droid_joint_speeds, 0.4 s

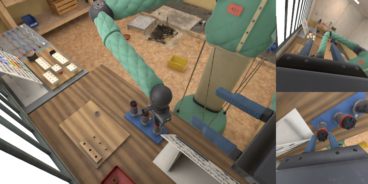R joints 84 38 -103 111 -102 75 -85, 687 -90 147, 0 0 -100, -33 -94 0, 41. L joints 57 9 -5 88 -75 97 158, 839 93 637, -18 -98 -10, -95 15 26, 60. Torso joints 821. Base. Camera 1029 100 888, -45 -41 -79, -62 78 -5

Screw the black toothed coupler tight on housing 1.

[0.04, -0.01, -0.04, 0.00, 0.02, -0.02, -1.08, 0.99, 0.00, 0.00, 0.00, 0.00, 0.00, 0.00, 0.00, 0.46, 0.000, 0.000, 0.000, 0.000]
